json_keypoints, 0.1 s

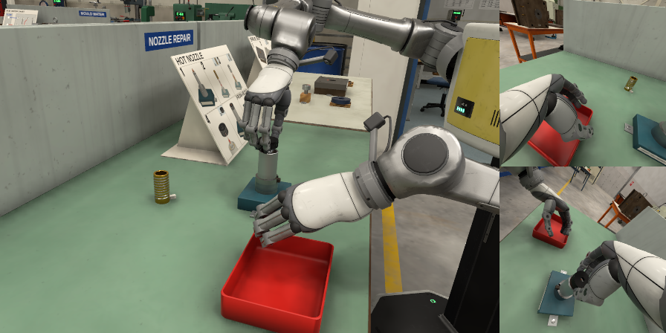R 648 70 137, 0 0 -100, 68 74 0, 31, tips 15 27 134, 26 74 136, 7 75 135, -11 68 131. L 665 270 72, 20 -63 -75, -95 -30 0, 48, tips 13 -19 134, 25 -83 135, 6 -83 135, -11 -83 131. Camera 811 763 374, -17 -91 -38, -99 16 4
{"right": {"points": [648.3, 70.6, 257.2, 630.8, 51.5, 137.3, 665.6, 89.4, 137.2], "thumb": [14.6, 26.5, 133.8], "index": [25.5, 73.8, 135.8], "middle": [6.8, 74.5, 135.5], "ring": [-11.2, 68.0, 131.4]}, "left": {"points": [640.9, 345.7, 162.0, 632.5, 259.6, 72.3, 697.0, 279.7, 72.4], "thumb": [13.4, -19.0, 134.0], "index": [24.6, -83.0, 135.2], "middle": [6.4, -82.7, 135.3], "ring": [-11.2, -83.2, 131.3]}}

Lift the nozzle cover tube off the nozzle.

{"right": {"points": [647.6, 71.0, 276.1, 635.0, 57.3, 156.2, 660.0, 84.4, 156.1], "thumb": [16.5, 49.0, 127.4], "index": [23.3, 58.9, 131.5], "middle": [6.6, 67.1, 133.1], "ring": [-11.2, 68.7, 131.4]}, "left": {"points": [635.1, 327.8, 169.6, 629.0, 241.4, 80.0, 692.6, 263.1, 80.0], "thumb": [13.2, -19.5, 133.9], "index": [24.6, -82.9, 135.2], "middle": [6.4, -81.9, 135.3], "ring": [-11.3, -83.0, 131.3]}}
